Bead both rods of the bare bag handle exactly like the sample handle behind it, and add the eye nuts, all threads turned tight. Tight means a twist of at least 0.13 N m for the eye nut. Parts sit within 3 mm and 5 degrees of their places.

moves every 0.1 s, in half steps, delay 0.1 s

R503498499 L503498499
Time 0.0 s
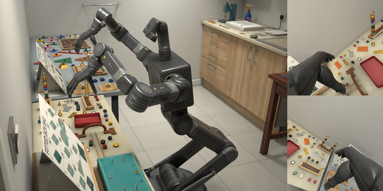C526 R423636692500600500403500474096t515488623i521606624m504606625r487607622l472604602e464625766 L432657591500600500597500526096t515512623i521394624m504394625r487393622l472396602e500639539

B500500497
B500500488
B501500476
B501501464
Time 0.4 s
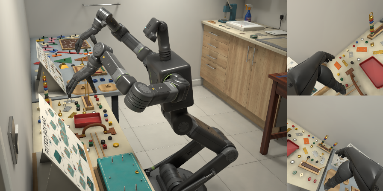C526 R424636696500600500403500477096t515488623i521606624m504606625r487607622l472604602e467625768 L429657595500600500597500523096t515512623i521394624m504394625r487393622l472396602e496639540

B501501453
B501501443
B502501435
B503501427
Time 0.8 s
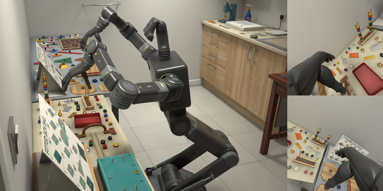C526 R429636711500600500400500490096t515488623i521606624m504606625r487607622l472604602e479625775 L421657610500600500600500510096t515512623i521394624m504394625r487393622l472396602e483639546

B503501422
B502501419
B502502417
B502502418
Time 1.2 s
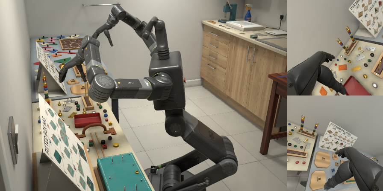C526 R441636735500600500401500513096t515488623i521606624m504606625r487607622l472604602e504625786 L412657638500600500599500487096t515512623i521394624m504394625r487393622l472396602e459639561

B502501420
B502501424
B502501431
B502501439
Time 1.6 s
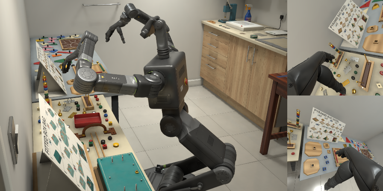C526 R460636755500600500406500534096t515488623i521606624m504606625r487607622l472604602e533625792 L409657668500600500594500466096t515512623i521394624m504394625r487393622l472396602e437639583

B502501449
B501501460
B501500471
B500500482
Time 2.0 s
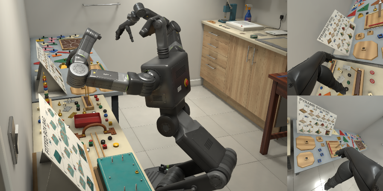C526 R473636766500600500412500547096t515488623i521606624m504606625r487607622l472604602e552625791 L411657686500600500588500453096t515512623i521394624m504394625r487393622l472396602e426639600

hold
L501498498
hold
hold
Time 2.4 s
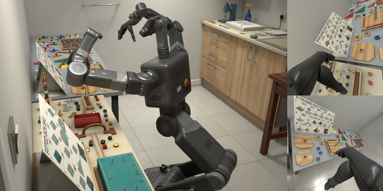C526 R475636767500600500413500549096t515488623i521606624m504606625r487607622l472604602e556625791 L411657689500600500587500451096t515512623i521394624m504394625r487393622l472396602e424639604

hold
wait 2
Li499500500m500513500r500505501
Li497500500m500539491r500528499l501515506
Li495500500m501556468r501560478l505546502
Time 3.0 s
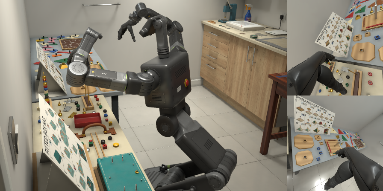C526 R475636767500600500413500549096t515488623i521606624m504606625r487607622l472604602e556625791 L411657689500600500587500451096t515512623i521394624m504397625r488394622l472396602e424639604

Li495500500m502546454r502558452l507563477
Lm502522460r504534448l506547454
Ll503518458
Lr500500488l500500480
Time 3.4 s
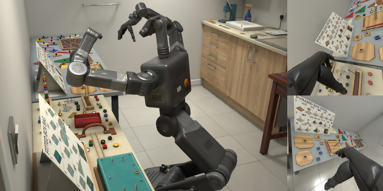C526 R475636767500600500413500549096t515488623i521606624m504606625r487607622l472604602e556625791 L411657689500600500587500451072t515512623i515395624m506456578r490460573l479463573e424639604

Ll501500496
Ll501500498
hold
hold
Ll500500499
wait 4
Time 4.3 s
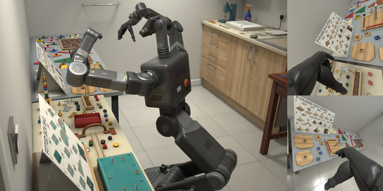C526 R475636767500600500413500549096t515488623i521606624m504606625r487607622l472604602e556625791 L411657689500600500587500451072t515512623i515395624m506456575r490460566l479461560e424639604

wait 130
L487498486499508502500t500498501i500508502
L469500473498518503500t500493502i500513502
L445502455495530504500t500488501i500516501
L435504444494536506500t500487501i500512500
L426504436493542508500i500510500
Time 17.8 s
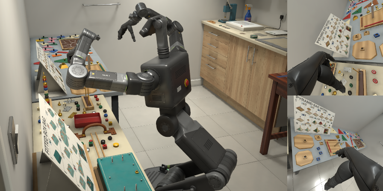C526 R475636767500600500413500549096t515488623i521606624m504606625r487607622l472604602e556625791 L404657683498600497579500439056t515504625i515410626m506456575r490460566l479461560e425643595

L425506438493542508500t500495499i500512500
L425504438493542508500t500496498i500512500
L425504438492544507500t500492499i500511500
L425502438493544508500t500490500i500511500e510506475
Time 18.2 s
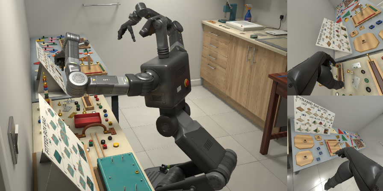C526 R475636767500600500413500549096t515488623i521606624m504606625r487607622l472604602e556625791 L391659672493600495562500422041t515496625i515422626m506456575r490460566l479461560e427647589

L427504439493544508500t500489500i500506500e506504485
L426504436493542508500t500489500i500505500
L428506440493542508500t500490500
L434506446493538508500t500493500
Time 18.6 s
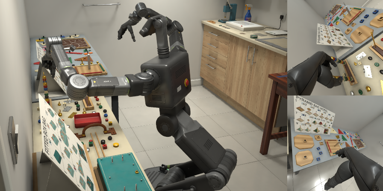C526 R475636767500600500413500549096t515488623i521606624m504606625r487607622l472604602e557624791 L375660660487599493537498407024t515483624i515432626m506456574r490460566l479461560e428648585

L445506455494530506500t500493499i501510498m500500499r500500499l500499499
L458512464495518504500t500499500i500501500m500501500
L471522474t500498500i500501500
L479532484t500498500i499495500
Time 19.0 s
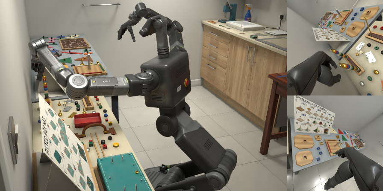C526 R475636767500600500413500549096t515488623i521606624m504606625r487607622l472604602e557624791 L362663650482598493516496401013t515475624i516437625m506457574r490460566l478461559e427649588

L485538489r500500501
L491542495
L495544497
L497542498
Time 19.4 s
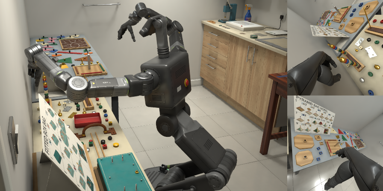C526 R475636767500600500413500549096t515488623i521606624m504606625r487607622l472604602e557624791 L359671648482598492516495401013t515473624i515434625m506457575r490460566l478461559e427653587

L498538496
L499522497
hold
hold
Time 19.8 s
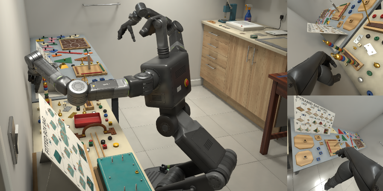C526 R475636767500600500413500549096t515488623i521606624m504606625r487607622l472604602e557624791 L358677647481598492516495401013t515473624i515434625m506457575r490460566l478461559e427655586

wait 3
L504496500
L506494501
hold
hold
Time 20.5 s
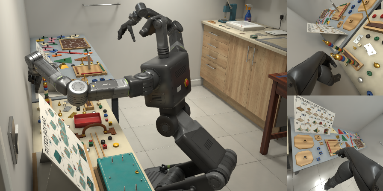C526 R475636767500600500413500549096t515488623i521606624m504606625r487607622l472604602e557624791 L359677648482598492516495401013t515473624i515434625m506457575r490460566l478460559e427655586

hold
L494508518
L487518534e488500528
L481530549e484502539
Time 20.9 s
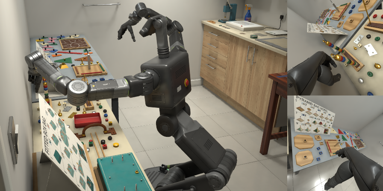C526 R475636767500600500413500549096t515488623i521606624m504606625r487607622l472604602e557624791 L358679651482598492516495401013t515473624i515434625m506457575r490460566l478460559e426655588

L479532553
L481540549
L485546538
L491554523
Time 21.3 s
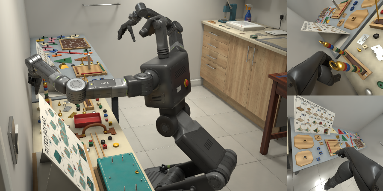C526 R475636767500600500413500549096t515488623i521606624m504606625r487607622l472604602e556625791 L354685659482598492516495401013t515473624i515434625m506457575r490460566l478460559e424656595

L497560512
L501562503
L503562499
L503556499
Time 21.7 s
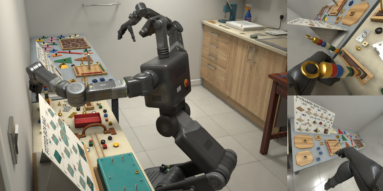C526 R475636767500600500413500549096t515488623i521606624m504606625r487607622l472604602e556625791 L353698662482598492516495401013t515473624i515434625m506457575r490460566l478460559e424662597

L503548499
L503540499
L501534498e504510498
L501530498
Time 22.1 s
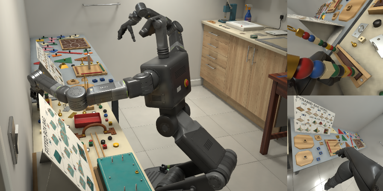C526 R475636767500600500413500549096t515488623i521606624m504606625r487607622l472604602e556625791 L353708662482598492516495401013t515473624i515434625m506457575r490460566l478460559e424667596

L501530498
L503520499
hold
L503504499i500499501m500499500
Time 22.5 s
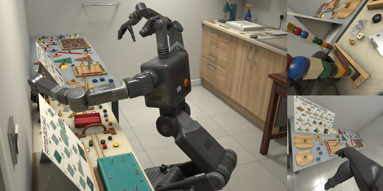C526 R475636767500600500413500549096t515488623i521606624m504606625r487607622l472604602e556625791 L353712662481598493516496401012t515473624i515435625m507457575r490460566l478460559e425668595

hold
Li500498501
L503502499t500496500i500502501
L503498499i500503500
L503496499t500496500i501504500
Lt500496500i501505500
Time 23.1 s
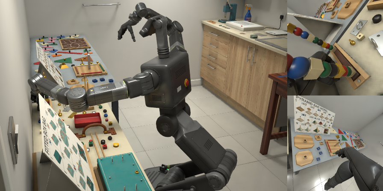C526 R475636767500600500413500549096t515488623i521606624m504606625r487607622l472604602e556625791 L353712662481598493516496401008t515470624i515436625m507456574r490460566l478460559e425668595

hold
L504494498t500499499i500502499
Lt500494498i501507497m500500498r500499498l501500499
L501494498t501488496i502512495m500500497r500500497l501500497
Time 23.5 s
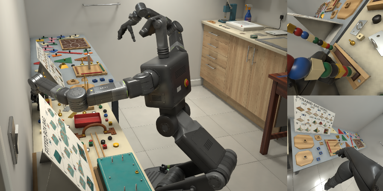C526 R475636767500600500413500549096t515488623i521606624m504606625r487607622l472604602e556625791 L353712662482598492516495401007t515469624i516438626m507456575r490460566l478460559e425668595

L500484500i502510497m500500497r500500497
L502464501t501493499i501505499m500500497r500500497
L502444501t501495499i500503499m500500497r500500497l500500498
L503430499i500504499m500500497r500500497l500500498
